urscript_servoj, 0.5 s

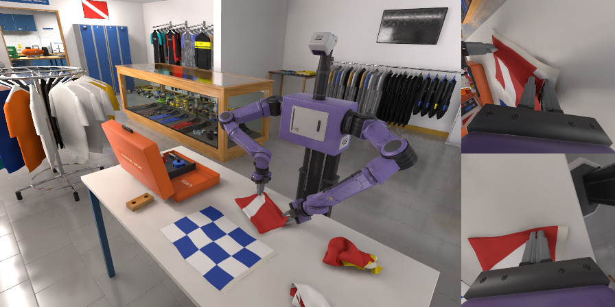R joints 69 43 75 122 -94 -88 39, 338 -105 19, 1 0 -100, -95 30 0, 3. L joints 93 47 45 101 -24 -34 -4, 419 118 25, -11 -66 -74, 24 71 -66, 16. Torso joints 826. Base. Camera 1297 604 776, -65 -64 -41, -71 71 2
servoj([1.2117, 0.7429, 1.3019, 2.1216, -1.6378, -1.5360, 0.6743]) # right
rq_move(248) # right
servoj([1.6208, 0.8142, 0.7778, 1.7693, -0.4214, -0.5994, -0.0721]) # left
rq_move(211) # left
set_torso([0.826])
set_base([0.000, 0.000, 0.0000])

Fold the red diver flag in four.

servoj([1.2226, 0.7357, 1.2925, 2.1453, -1.6243, -1.5550, 0.7087]) # right
rq_move(162) # right
servoj([1.6437, 0.8296, 0.7682, 1.7855, -0.4214, -0.6103, -0.0639]) # left
rq_move(190) # left
set_base([0.000, 0.000, 0.0002])
